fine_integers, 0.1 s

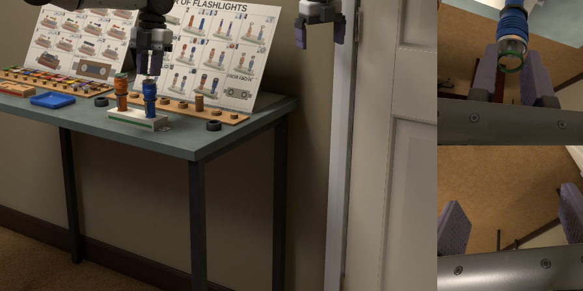R 104 -251 207, 0 -3 -100, 4 -100 3, 94. L 193 171 149, -17 17 -97, -68 -73 -1, 26. Base. Camera -1505 541 609, 89 -29 -36, -31 -95 -1
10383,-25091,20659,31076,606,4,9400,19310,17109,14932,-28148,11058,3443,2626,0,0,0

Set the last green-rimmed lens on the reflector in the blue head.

10383,-25084,20659,31077,606,4,9400,19310,17109,14732,-28150,11064,3437,33,-6,-5,0
